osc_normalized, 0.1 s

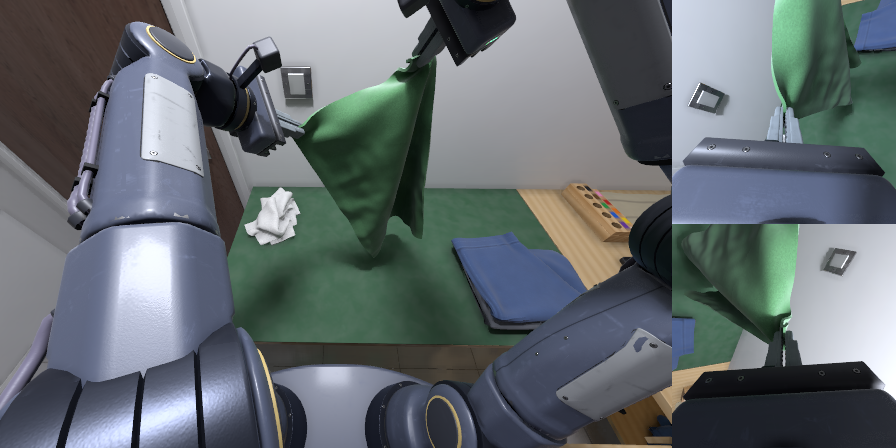R 482 -131 1354, 70 9 -70, 57 52 64, 4. L 474 73 1239, 64 -49 -59, -77 -32 -56, 3. Base. Head 0 49. Camera 50 -1 1463, 66 0 -75, 0 -100 0

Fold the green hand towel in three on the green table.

[0.010, -0.005, -0.009, 0.038, 0.001, -0.041, 0.97, 0.015, 0.018, 0.033, 0.067, -0.022, 0.009, 0.98, 0.000, 0.000, 0.000, 0.000, 0.000]
